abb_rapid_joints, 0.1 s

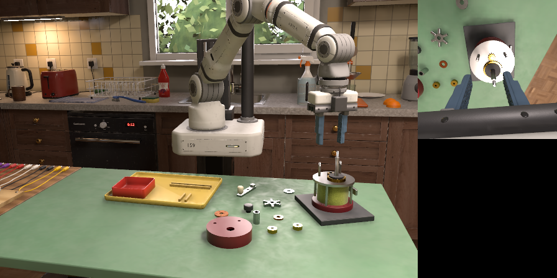R joints -39 42 73 0 65 19, 562 407 191, 0 0 -100, -33 94 0, 46. Torso joints 535. Base. Camera 1568 271 438, -96 -17 -24, -17 99 -2
MoveAbsJ [-39.0,41.9,73.3,0.1,64.9,19.5], vmax, fine, tool0;
g_MoveTo 46.3;
Set_torso [535.4];
Set_base [0.0,0.0,0.0];

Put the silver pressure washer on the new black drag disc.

MoveAbsJ [-38.9,37.8,86.2,0.1,56.2,19.3], vmax, fine, tool0;
g_MoveTo 41.3;
Set_base [0.1,0.0,0.0];
